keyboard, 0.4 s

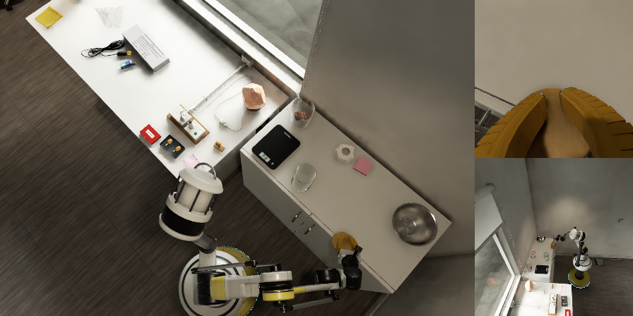R 434 1613 172, 16 71 69, 97 0 -22, 16. Camera 1649, -5 94 34, 100 5 0

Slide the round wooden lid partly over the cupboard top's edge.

> a13 r31 s22 i2 q6 l6 z9
